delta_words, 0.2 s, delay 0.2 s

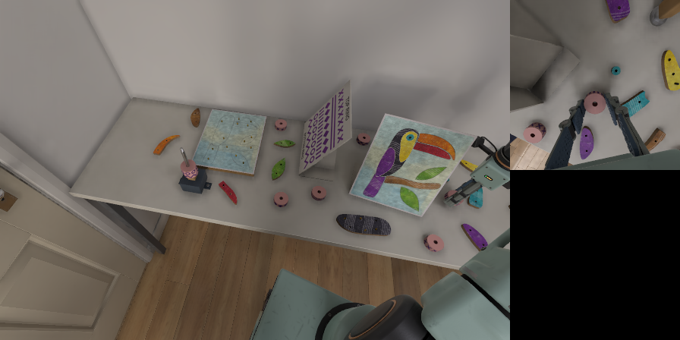R 614 682 352, 0 100 0, 80 0 60, 45. Base. Camera 721, 0 84 55, 100 0 0

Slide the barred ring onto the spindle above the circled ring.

R left 18 up 86 near 7 tipaway 0 close 6 B500500500
